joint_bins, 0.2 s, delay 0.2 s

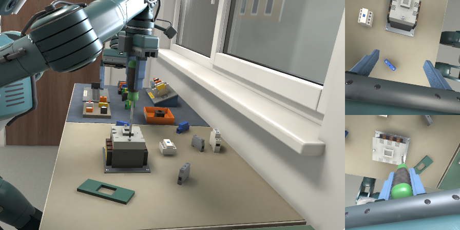R joints 118 27 -85 91 117 -106 -141, 421 -94 242, 0 0 -100, 49 -87 0, 29. L joints 104 58 -80 116 119 -81 -23, 385 144 174, 3 -46 -89, -100 -8 1, 96. Torso joints 243. Base. Camera 377 -850 402, 19 94 -29, 98 -16 12

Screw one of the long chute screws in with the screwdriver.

136 128 116 129 134 135 204 0 128 128 128 128 128 128 128 221 128 128 128 128
